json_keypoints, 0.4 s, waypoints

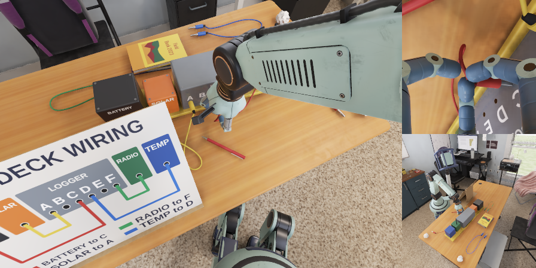R 359 257 46, 16 10 -98, 87 46 19, 7, tips 0 -18 133, 9 1 129, -8 1 128. Base. Head 17 66. Camera 79 227 524, 38 12 -92, 30 -96 0
{"arm": {"points": [339.3, 244.7, 163.5, 347.2, 250.4, 43.1, 370.9, 262.9, 48.4], "thumb": [0.0, -18.2, 132.5], "index": [8.6, 0.5, 128.6], "middle": [-8.1, 1.2, 127.8]}, "base": [0.0, 0.0, 0.000], "head": [0.300, 1.157]}

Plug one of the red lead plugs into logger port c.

{"arm": {"points": [340.1, 245.6, 162.8, 350.7, 252.8, 42.8, 371.9, 265.2, 48.1], "thumb": [0.0, -17.5, 132.6], "index": [-7.3, -0.3, 117.4], "middle": [7.4, 0.7, 116.9]}, "base": [0.0, -0.1, 0.000]}
